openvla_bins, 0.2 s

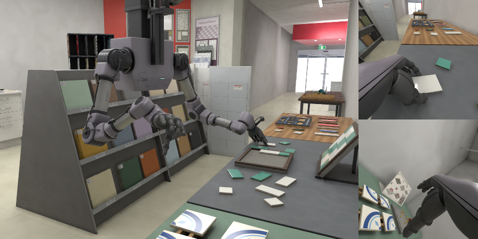R -22 74 945, 4 74 -67, 46 -61 -65, 96, tips 15 -12 123, 26 105 124, 5 106 125, -16 106 122, -40 102 103. L 522 145 1761, 54 84 -4, -22 10 -97, 29, tips 16 -16 124, 23 -77 125, 5 -44 74, -11 -40 66, -27 -37 60. Base. Camera 467, 1 -98 -18

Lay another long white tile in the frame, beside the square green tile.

128 128 128 128 128 128 255 128 128 128 128 128 128 128 128 128 128 128 128 128 128 128 128 128 128 128 128 128 38 129 125 128 128 135 127 128 128 126 128 128 126 128 127 126 128 128 128
